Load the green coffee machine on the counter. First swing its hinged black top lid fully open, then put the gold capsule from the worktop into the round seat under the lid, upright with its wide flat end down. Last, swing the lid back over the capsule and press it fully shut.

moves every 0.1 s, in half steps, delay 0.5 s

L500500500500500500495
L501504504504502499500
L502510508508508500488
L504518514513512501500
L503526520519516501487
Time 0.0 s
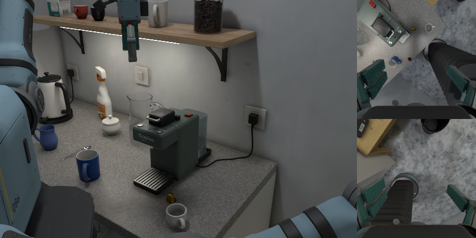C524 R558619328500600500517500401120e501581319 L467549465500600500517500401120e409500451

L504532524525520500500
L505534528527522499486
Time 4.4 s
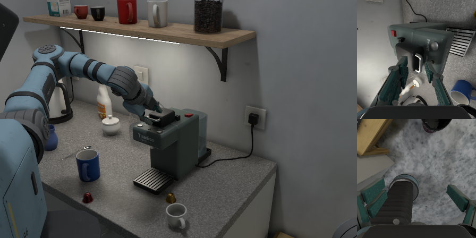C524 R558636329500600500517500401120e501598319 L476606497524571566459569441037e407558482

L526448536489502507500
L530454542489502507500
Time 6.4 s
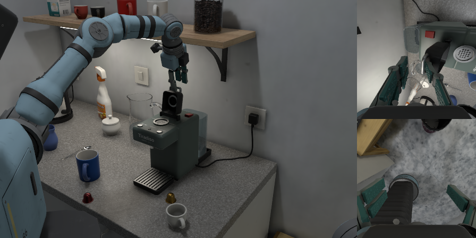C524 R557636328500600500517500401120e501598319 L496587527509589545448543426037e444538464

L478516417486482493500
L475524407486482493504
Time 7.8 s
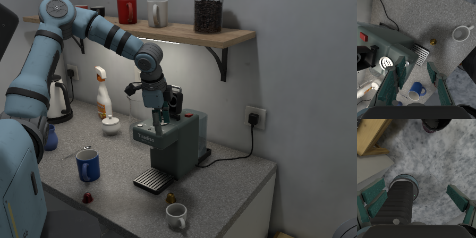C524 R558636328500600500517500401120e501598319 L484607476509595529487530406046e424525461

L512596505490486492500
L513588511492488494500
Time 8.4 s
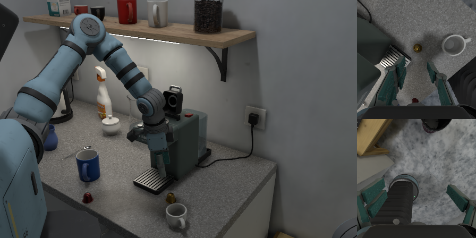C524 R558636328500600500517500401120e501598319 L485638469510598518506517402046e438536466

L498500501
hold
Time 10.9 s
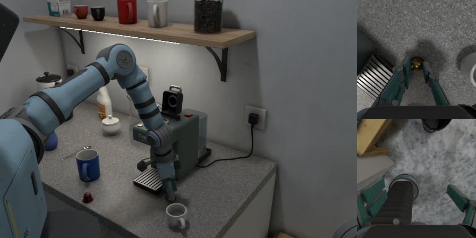C524 R558636329500600500517500401120e501598319 L490661474512598515513513402025e454552466

L476404494499494502500
L471408500
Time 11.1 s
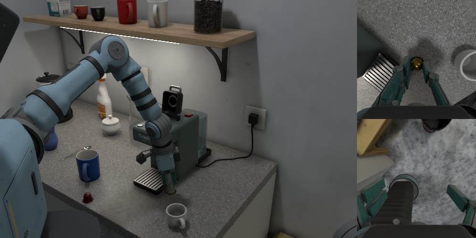C524 R558636328500600500517500401120e501597319 L490652473512598514514513402025e448546468

L466410505499494504500
L464422514499492504500
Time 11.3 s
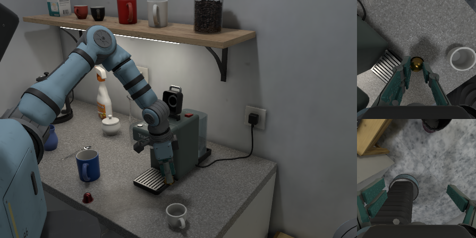C524 R557636328500600500517500401120e501597319 L489644472513598514515512402025e444543468

L466432526501492504500
L469448537501492504500
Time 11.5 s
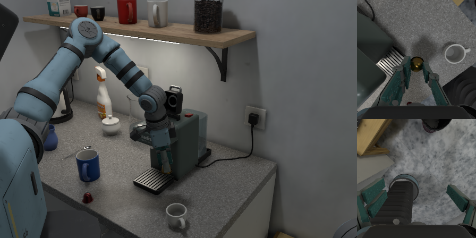C524 R558636328500600500517500401120e501597319 L487633471513598514517512402025e436539469

L476458548501492502500
L486468564501492502500
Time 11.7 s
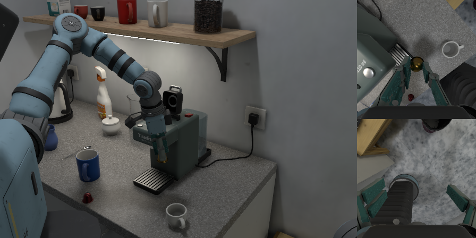C524 R558636328500600500517500401120e501597319 L484623472513598514518512402025e427536470

L496476576501492504500
L506482585501490504500
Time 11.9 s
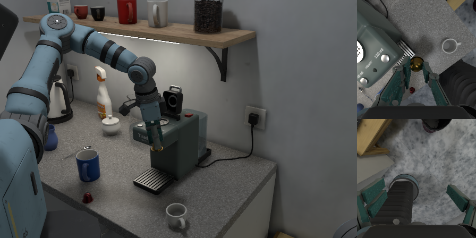C524 R557636328500600500517500401120e501597319 L479613474512598515521512403025e415538472

L518488590503490503500
L526496580504490501500
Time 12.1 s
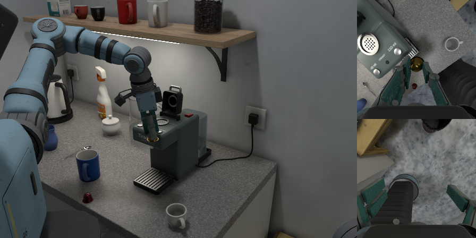C524 R557636328500600500517500401120e501597319 L477609478512598514523511403025e412539474

L528502565504492501500
L521512546504492499500
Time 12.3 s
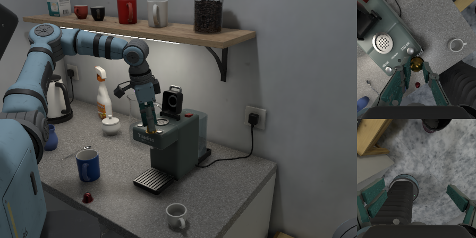C524 R557636328500600500517500401120e501598319 L475606485511598514526511404025e409543476

L511518526504494499500
L505512511504496499500
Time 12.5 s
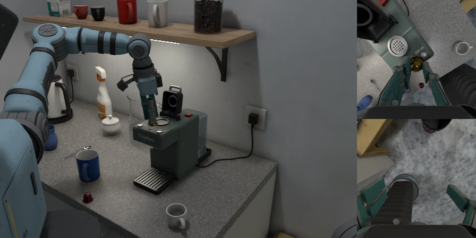C524 R557636329500600500517500401120e501598319 L477604495510599513529510405025e411543476

L501502504
hold
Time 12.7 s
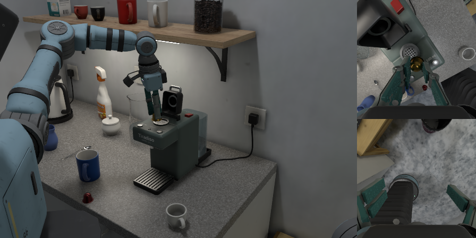C524 R558636329500600500517500401120e501598319 L480604503508599514532510406025e417541475

hold
L501508498502500499500
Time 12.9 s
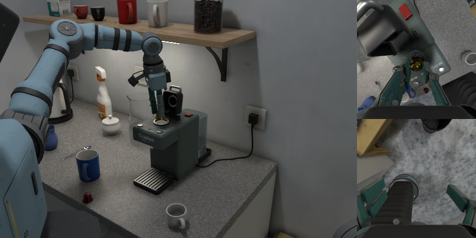C524 R558636329500600500517500401120e501598319 L482607508508599514535511407025e423541474

L501516498
L500514500502500499500
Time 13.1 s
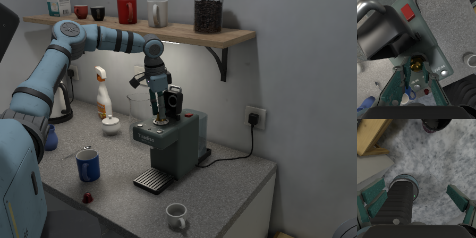C524 R558636329500600500517500401120e501598319 L482607508508599515536511407025e424541474

L500510500500500500515
L499506498
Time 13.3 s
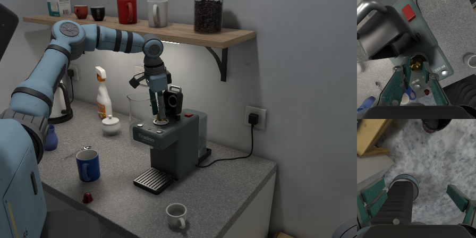C524 R557636328500600500517500401120e501598319 L482607508508598516536512407025e423541474

hold
hold
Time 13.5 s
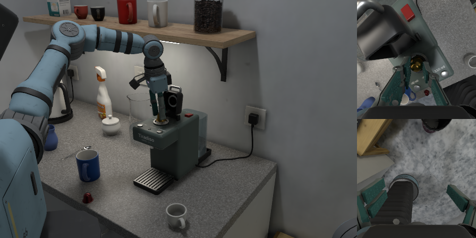C524 R558636328500600500517500401120e501598319 L482608508508598516536512408025e423541474

hold
hold
